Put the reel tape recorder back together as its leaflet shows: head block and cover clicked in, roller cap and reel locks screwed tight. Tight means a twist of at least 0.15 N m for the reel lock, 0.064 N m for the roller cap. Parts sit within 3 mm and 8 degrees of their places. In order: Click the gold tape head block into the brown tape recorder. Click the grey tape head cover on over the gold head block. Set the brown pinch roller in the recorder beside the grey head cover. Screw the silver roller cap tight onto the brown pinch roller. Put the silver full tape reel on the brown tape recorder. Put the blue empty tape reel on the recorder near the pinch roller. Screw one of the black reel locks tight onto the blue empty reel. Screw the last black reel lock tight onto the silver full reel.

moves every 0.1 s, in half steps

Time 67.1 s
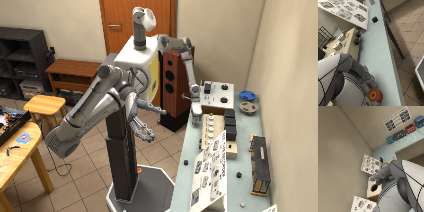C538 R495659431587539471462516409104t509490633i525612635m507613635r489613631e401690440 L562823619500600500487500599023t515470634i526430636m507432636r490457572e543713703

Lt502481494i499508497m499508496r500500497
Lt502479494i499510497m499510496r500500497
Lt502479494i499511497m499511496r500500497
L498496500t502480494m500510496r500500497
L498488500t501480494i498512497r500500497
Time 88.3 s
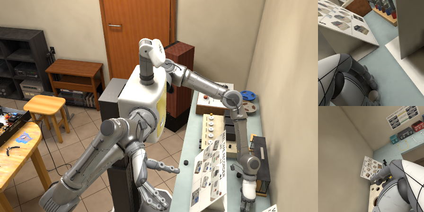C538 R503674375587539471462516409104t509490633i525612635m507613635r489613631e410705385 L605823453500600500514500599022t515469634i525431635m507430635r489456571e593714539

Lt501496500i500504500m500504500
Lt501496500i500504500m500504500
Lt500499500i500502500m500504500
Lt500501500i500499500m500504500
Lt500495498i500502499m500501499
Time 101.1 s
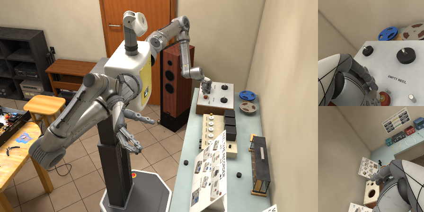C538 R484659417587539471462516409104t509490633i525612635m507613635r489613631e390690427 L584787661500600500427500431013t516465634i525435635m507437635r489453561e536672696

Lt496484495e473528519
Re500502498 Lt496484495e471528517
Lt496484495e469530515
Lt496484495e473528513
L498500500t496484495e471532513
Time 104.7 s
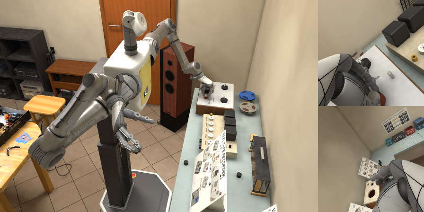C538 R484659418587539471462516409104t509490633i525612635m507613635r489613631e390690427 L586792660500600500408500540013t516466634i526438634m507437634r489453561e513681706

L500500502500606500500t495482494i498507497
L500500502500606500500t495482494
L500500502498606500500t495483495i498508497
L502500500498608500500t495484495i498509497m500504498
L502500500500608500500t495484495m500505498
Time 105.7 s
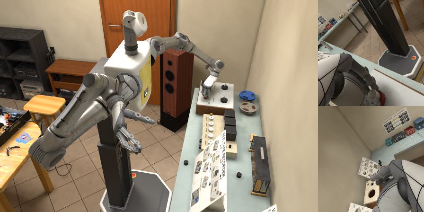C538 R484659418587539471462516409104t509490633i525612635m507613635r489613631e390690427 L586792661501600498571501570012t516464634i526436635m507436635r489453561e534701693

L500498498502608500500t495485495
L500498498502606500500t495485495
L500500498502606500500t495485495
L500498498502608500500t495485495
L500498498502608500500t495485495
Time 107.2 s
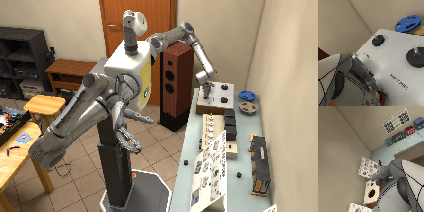C538 R484659417587539471462516409104t509490633i525612635m507613635r489613631e390690428 L586792661499600500453500412013t516465634i526437635m507436635r489453561e543682691

L498498500500566498500t495484495
R498500500 L498498500498524498500t495484495
Lt494484495
L498498500500500500500t494484495
Lt494484495
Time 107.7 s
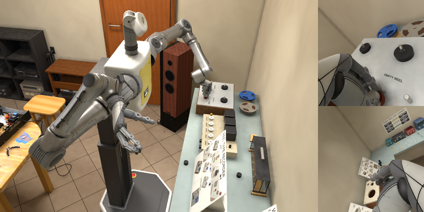C538 R484659417587539471462516409104t509490633i525612635m507613635r489613631e390690428 L586792661500600500429500430013t516465634i526437635m507436635r489453561e539678694

Lt495487496i499507498m500504499
L500496500500498500500t498495498i499503499m500502499
L500494500t500501500i499500500m500499500
L500494500i500499500
Lm500499500
Lt500500499i500499500m500499500
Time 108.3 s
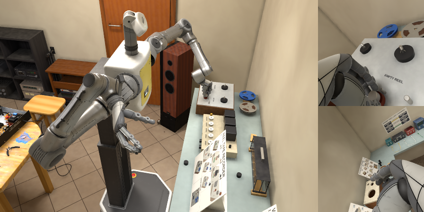C538 R484659418587539471462516409104t509490633i525612635m507613635r489613631e390690428 L586792661500600500429500430017t516468634i526435635m507434635r489453561e539678694

L498496500500496500500t500501500i500497500m500498500
L498498500500460500500t499505500i500494500m500493500r500501503
L500500502500418500500i500494500r500502506e537528473
L500500500500398500500t500502500m500496500r500503507
L500498500500392500500r500502506
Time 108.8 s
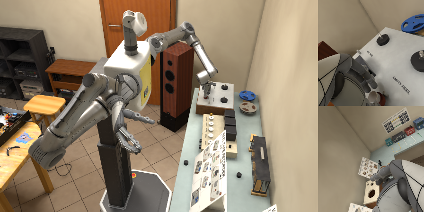C538 R484659417587539471462516409104t509490633i525612635m507613635r489613631e390690428 L586791661501600499470499405028t515472634i526429635m507427635r489456566e545683690

L498500500500390502500i500499500r500501504
L496500500500392502500r500500503
L496500500500392502500
L496498502500392502500
L498500502500392502500
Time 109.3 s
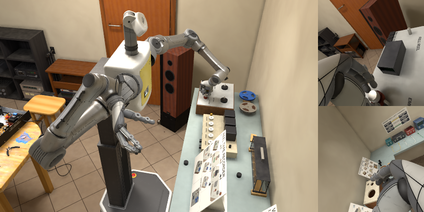C538 R484659417587539471462516409104t509490633i525612635m507613635r489613631e390690428 L586791661500600499556499417028t515472634i526428635m507427635r489456571e549693684

L500500500500392500500
L498500502500392500500
L496498502500394500500
L496498502498394500500
L498500502498392500500
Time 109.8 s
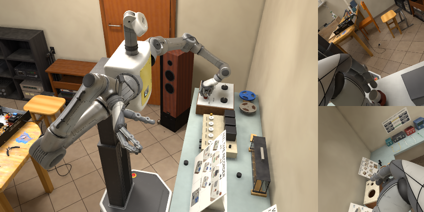C538 R484659417587539471462516409104t509490633i525612635m507613635r489613631e390690428 L586791660500600500600500501028t515472634i526428635m507427635r489456571e545700686

L498500502500394500500
L498500502500394500500
L496498502498392498500
L496498502498392498500
L496498502500392498500
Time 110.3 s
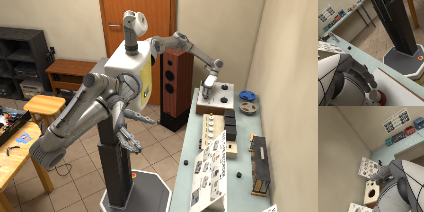C538 R484659418587539471462516409104t509490633i525612635m507613635r489613631e390690428 L586791661499600500545501589028t515472634i526428635m507427635r489456571e530701696

L496498500500394498500e424466547
L498498500500394498500
L498498500500392498500
L496500500500392496500
L496498500500392496500
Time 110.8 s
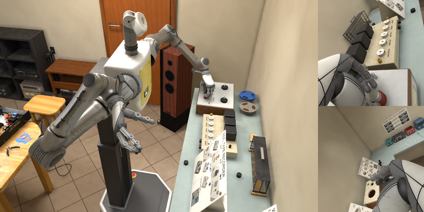C538 R484659418587539471462516409104t509490633i525612635m507613635r489613631e390690427 L586792661499600500451499587028t515472634i526428635m507427635r489456571e512691706

L496498496500392498500
L498496494498394498500e520440499
L500496496500394496500e528462493
L498498500502392498500
L494500502504392500500
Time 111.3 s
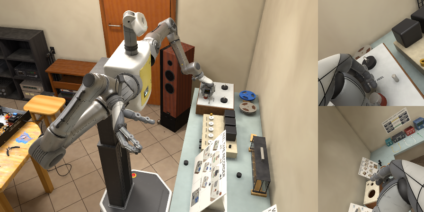C538 R484659417587539471462516409104t509490633i525612635m507613635r489613631e390690427 L587791660500600498400500506029t515473634i526428635m507427635r489456571e515680706

L492500500504392502500e531544485
L492500498504392502500t500498500e539556480
L494498498504398502500t500499500
L494498498504434502500
L496498496504474502500
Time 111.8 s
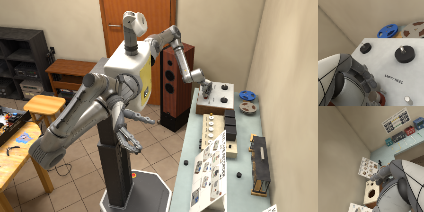C538 R484659417587539471462516409104t509490633i525612635m507613635r489613631e391690427 L586792661500600498432499427028t515471634i526428635m507427635r489456571e523692702

hold
hold
L496498502
hold
Lt501496500i500502500m500503500
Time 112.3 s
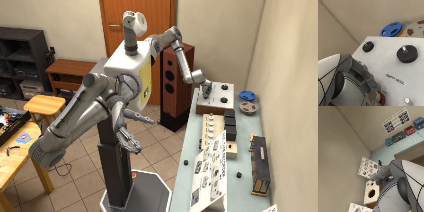C538 R484659418587539471462516409104t509490633i525612635m507613635r489613631e390690427 L586792661499600499433499425028t515471634i526428635m507427635r489456571e523694701

L498498502500500498500t501495500i500504500m500505500
Lt501495500m500505500
Lt500500499i500504500m500505500
Lt500501500i500504501m500505500
Li500504500m500505500
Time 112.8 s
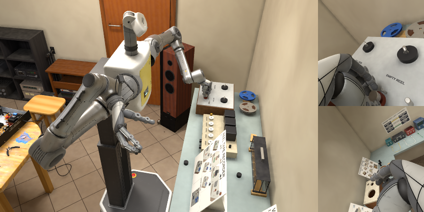C538 R484659417587539471462516409104t509490633i525612635m507613635r489613631e390690427 L586791661500600500433500425018t515469634i526434636m507435636r489456571e523693701

Li500505500m500501500
Li500506500
Lt500496499i500501499m500502499
Lt501489497i499503498m500506498r500500499
L498500500500520500500t502484495i498506497m499509496r500500497
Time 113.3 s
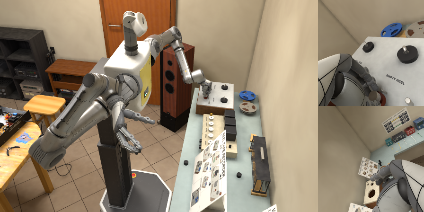C538 R484659417587539471462516409104t509490633i525612635m507613635r489613631e390690427 L586792661500600499432500426015t516467634i526436635m507436636r489456570e523693701

L498498500500562500500t501487496m499507497
L500496500500594498500t501487496m500507497r500500497
L498496500500606498500t501485496i499507498m500507497r500500497e469438519
L498496500500610498500t501482495m500508497r500500497
L500496500498610500500t501481494i499508497m499509496r500500497
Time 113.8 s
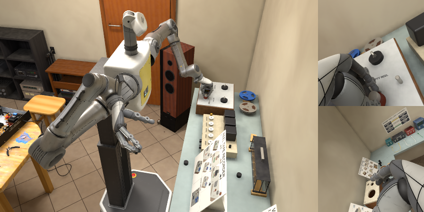C538 R484659418587539471462516409104t509490633i525612635m507613635r489613631e390690428 L586792661501600501400501494014t516467634i526438635m507437635r489456566e516682705

L500496498498610500500t501481494i498507497r500499497
L498498500498610500500t501482494r500499497
L496498502500608502500t501481494m500508496r500499497
L498496504500608502500t501481494i499506498m500507497r500499498
L500496502498608500500t500483495i499508497m500508496
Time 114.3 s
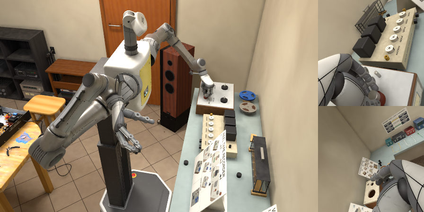C538 R484659418587539471462516409104t509490633i525612635m507613635r489613631e390690428 L586792661500600501449500586013t516465634i526436635m506437635r489455561e510690706

L500496500498608500500t500484495m500509496r500498499
L500498500500610500500t500484495i498509497
L500498500500608500500t500484495
L500496500502608502500t500484495
L498496500502608502500t500484495
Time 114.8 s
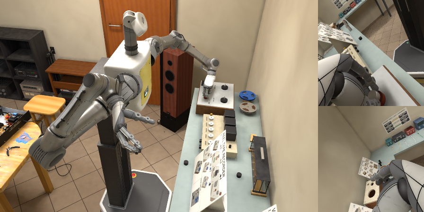C538 R484659418587539471462516409104t509490633i525612635m507613635r489613631e390690428 L586792661501600500544500590013t516465634i526436635m506437635r489453560e526700698

L498496500502610502500t499484495
L500496500502608502500t499484495
L500496500502608500500t499484495
L500496500502608500500t499484495
L500496502502610500500t499484495
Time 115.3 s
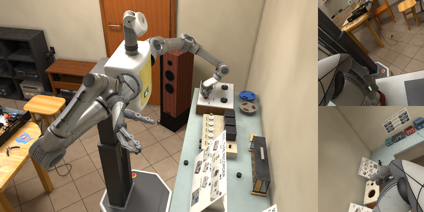C538 R484659417587539471462516409104t509490633i525612635m507613635r489613631e390690428 L586792661501600499599499513013t516466634i526437635m506437635r489453560e543701687

L500498500502610500500t499484495
L500498500502610500500t499484495
L500496500502608500500t499484495
L500496500502608500500t499484495
L500496500502608500500t498484495
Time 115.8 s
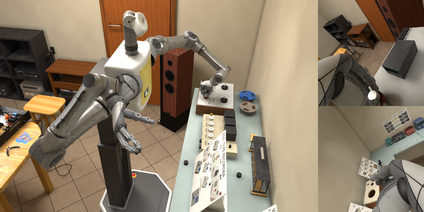C538 R484659417587539471462516409104t509490633i525612635m507613635r489613631e390690428 L586792661500600499572499430013t516466634i525437635m506437635r489453560e549695684

L500496500502608500500t498484495
L498498500500606500500t498484495
L498498500500606500500t498483495
L498498500500606498500t498483495
L498496500500606498500t498483495
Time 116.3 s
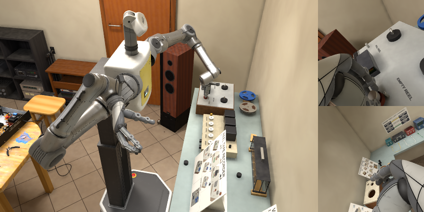C538 R484659417587539471462516409104t509490633i525612635m507613635r489613631e390690428 L586792661500600500471500404013t516466634i525437635m506437635r489453560e545686689

L498496500500606500500t498483495
L498496500500586500500t498483495
L498496500500546498500t497483495
Lt497483494e500486502
Lt497486495i499507498m500508496
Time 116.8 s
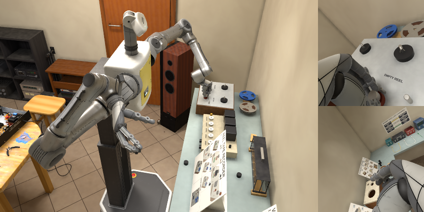C538 R484659418587539471462516409104t509490633i525612635m507613635r489613631e390690427 L586792661500600500428500430013t516466634i525437635m506437635r489453560e539678694

Lt496489497i499505499m500507497
Lt496489497
Lt498494498i499503499m500504498
Lt500499500i500500499m500501500
L498498500t500500499m500499500
Li500499500
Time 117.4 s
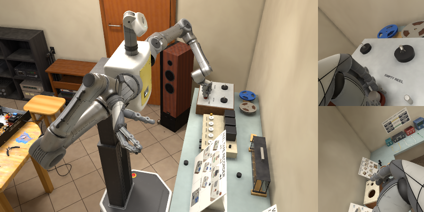C538 R484659418587539471462516409104t509490633i525612635m507613635r489613631e390690427 L586792661500600500429500430016t516468634i526436635m506436636r489453560e539678694

Lt500500499i500499500m500499499
Lt500501500i500499500
L498498502500480500500t499504501i500496500m500496500
L498498502500440500500t499506501i500492500m500491500r500502505
L498500500498406500500t499504500i500494500m500492500r500503507
L500500498500394502500t500501500m500496500r500503507
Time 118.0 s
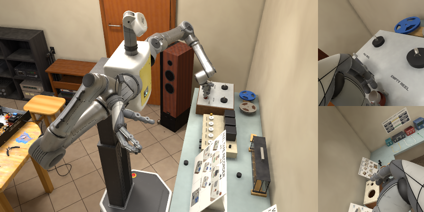C538 R484659417587539471462516409104t509490633i525612635m507613635r489613631e390690427 L586792661501600499461500408029t515473634i526428635m506428635r489455565e543682691

L498500498500392502500t500498500r500501506
L498498500500392502500
L496498502500390502500
L498498502500392500500r500500501
L498500500500392500500
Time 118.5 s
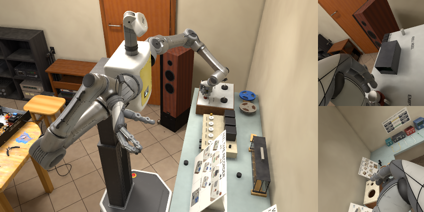C538 R484659417587539471462516409104t509490633i525612635m507613635r489613631e390690428 L586792661501600500556500417028t515472634i526428635m506427635r489456571e549693685

L498500500500392500500
L498500502500392502500
L498498502498394500500
L498498502498394498500
L498498502500394500500
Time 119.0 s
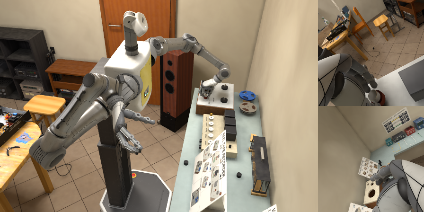C538 R484659417587539471462516409104t509490633i525612635m507613635r489613631e390690428 L586792661500600500600500501028t515471634i526428635m506427635r489456571e545700685

L498500502498394500500
L498500502498392498500
L496500502500392498500
L496498502500394498500
L498498500498392498500
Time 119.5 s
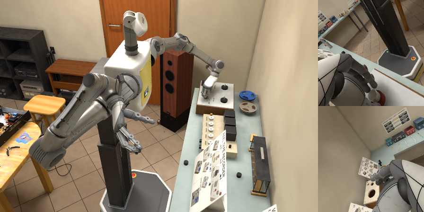C538 R484659418587539471462516409104t509490633i525612635m507613635r489613631e390690428 L586792661499600501562500578028t515471634i526428635m506427635r489456571e532702695

L498498500498392498500
L496498500498392498500
L496498500500392496500
L496498500500392496500
L498498500500394496500
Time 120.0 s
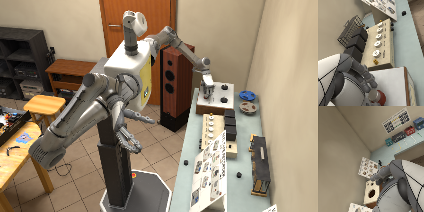C538 R484659418587539471462516409104t509490633i525612635m507613635r489613631e390690427 L586792661499600500459499591028t515471634i526428635m506427635r489456571e512694705

L496498498500396498500
L498498494500398498500
L500496492500400496500e536438493
L502494498500398496500e532464491
L494500504502394500500
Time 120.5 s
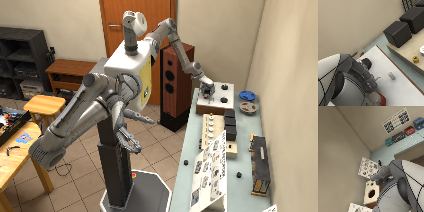C538 R484659418587539471462516409104t509490633i525612635m507613635r489613631e390690427 L587792660500600498404500529029t515472634i526428635m506427635r489456571e515680706

L492500502504392500500
L490500500504392502500e533548483
L492498498504394502500e541554478
L496498498504408500500
L496498496504448500500
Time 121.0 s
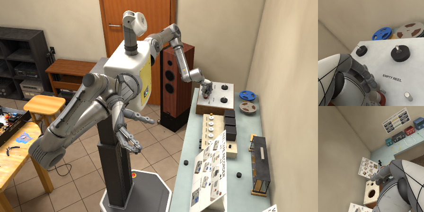C538 R484659418587539471462516409104t509490633i525612635m507613635r489613631e390690427 L586792661500600498423499437028t515472634i526428635m506427635r489456571e523691702

L496498496504482502500
hold
hold
Lt500497500i500501500m501502500
Lt501495500i500504500m501505500
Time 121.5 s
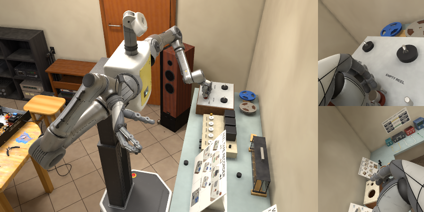C538 R484659418587539471462516409104t509490633i525612635m507613635r489613631e390690427 L586792661500600500433500426027t515471634i526428635m507427635r489456571e524693701

Lt501495500m500505500
Lt501495500i500504500m500505500
Lt500500499i500504500m500505500
Lt500501500i500504500m500505500
Li500504500m500501500
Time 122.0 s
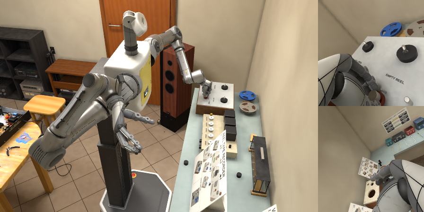C538 R484659417587539471462516409104t509490633i525612635m507613635r489613631e390690427 L586792661500600500433500426018t515468634i526435635m507435636r489456571e524693701

Li500505500
Lt500495499i499501500m500503499
L498498500500506498500t501488497i498504498m499507497r500500498
L498498500500544498500t501486496i498505498m499508497r500500497
L498498500500584500500t501488496r500500497
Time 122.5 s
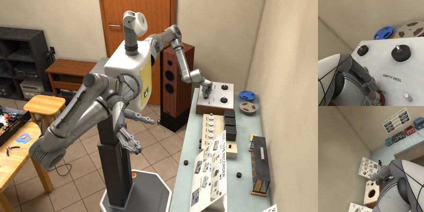C538 R484659417587539471462516409104t509490633i525612635m507613635r489613631e390690427 L586792661500600500424500435014t516467634i525437635m506437635r489456569e523691702

L500496500500606500500t501486496i499506498m500507497r500500497
L500496500498610498500t501484495i499507497m500508497r500500497e471440517
L500496500498612498500t501482495r500500497
L500494498498612500500t501481494i499507498m500508497r500499497
L498496498500608502500t501480494i499506498r500499497
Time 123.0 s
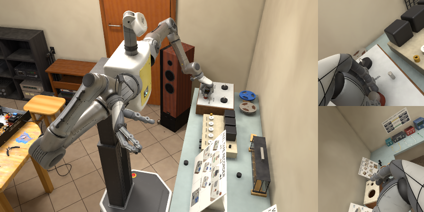C538 R484659418587539471462516409104t509490633i525612635m507613635r489613631e390690427 L586792660501600500407501536013t516467634i525438635m507438635r489456564e515680706

L496498502500604502500t501480494r500499497
L496496504500602502500t501480494e478562501
L498496504498606500500t501481494r500499498
L500498500498610500500t500483494i499509497m499510495
L500498500500610502500t500483494r499499499
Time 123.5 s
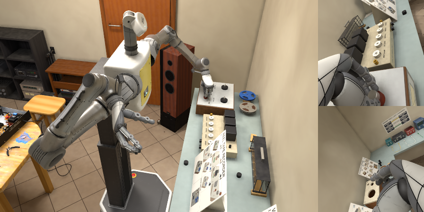C538 R484659418587539471462516409104t509490633i525612635m507613635r489613631e390690428 L586792661501600500477500597012t516465634i526437635m506437635r489454560e514694705

L500496500500608502500t500484494
L500496500500608502500t499484495i498507498
L500496500502610500500t499484495
L500496500502612500500t499484495
L500496500502612502500t499484495i498508497
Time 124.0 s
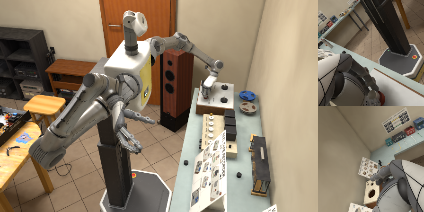C538 R484659418587539471462516409104t509490633i525612635m507613635r489613631e390690427 L586792661501600499570500572012t516465634i526437635m506437635r488454560e533701694

L500496500502610502500t499483495
L500496500502610502500t499483494
L500496498502610500500t499483494e553480464
L500496498502610500500t498483494
L500496498502610500500t498483494
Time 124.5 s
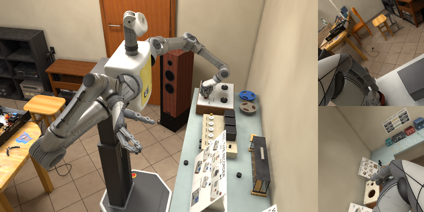C538 R484659417587539471462516409104t509490633i525612635m507613635r489613631e390690428 L586793661501600499599499490012t516465634i525437635m506437635r488454560e547698685

L500496498502610500500t498483494
L498496500502610500500t498483494
L498496500502610500500t498483494
L498496500502610500500t498483495i499507498
L498496498500610500500t497483495
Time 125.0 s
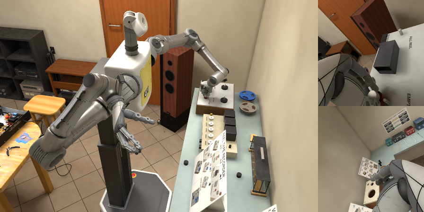C538 R484659417587539471462516409104t509490633i525612635m507613635r489613631e390690428 L586793661500600500544500410012t516466634i525438635m506437635r488454560e550691684

L498496500500610500500t497483495
L498496500500608500500t497483494
L498496500500608500500t497483494m501509496
L498496500500608500500t497483494
L498496500500606498500t497483494
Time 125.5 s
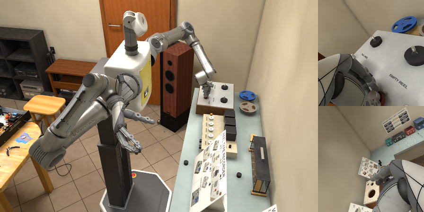C538 R484659417587539471462516409104t509490633i525612635m507613635r489613631e390690428 L586793661499600501440500420012t516466634i526438635m507437635r488454560e543681691

L498496500498574498500t497482494
L496496500498530500500t496482494
Lt496483494
L500496498500500500500t496483494m499509496
Lt497485496i499506498m499507497
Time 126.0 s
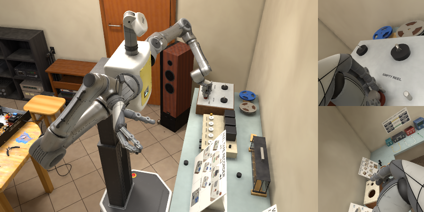C538 R484659418587539471462516409104t509490633i525612635m507613635r489613631e390690427 L586793661500600500423500436012t516466634i526437635m506438635r488454560e538677695

Lt498494498i499503499m500503499
Lt500501500i500499500m501500500
Lm501499500
Li500499500
Lt500500499i500499500m500499500
L498498500500498500500t500502500i500498500m500498500
L498498500500464498500t499506500i500493500m500492500r500501502
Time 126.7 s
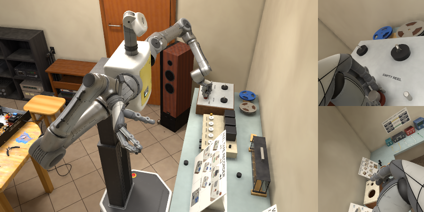C538 R484659418587539471462516409104t509490633i525612635m507613635r489613631e390690427 L586792661500600500424500436017t516468634i526435636m507435636r488454560e538677695

L498498500500420498500i500493500m500490499r500501506
L498500500500396500500t499503500m500494500
L500500500500392502500t500499500r501501506
L498500500500390502500m500501500r501501505
L496498500500390500500r501501504
